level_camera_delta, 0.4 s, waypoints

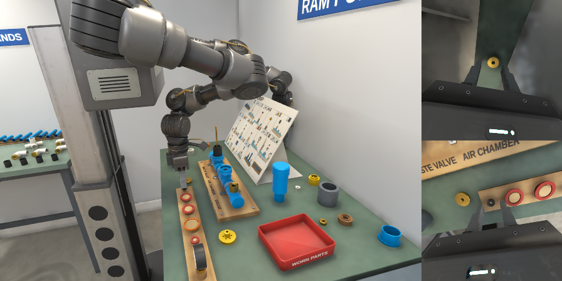R -126 441 705, 0 100 0, 21 0 -98, 37. L 306 452 1038, 0 100 0, 98 0 21, 44. Base. Camera 491, -2 38 92, 100 6 0

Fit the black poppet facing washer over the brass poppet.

R501521502 L500500500 B500500500
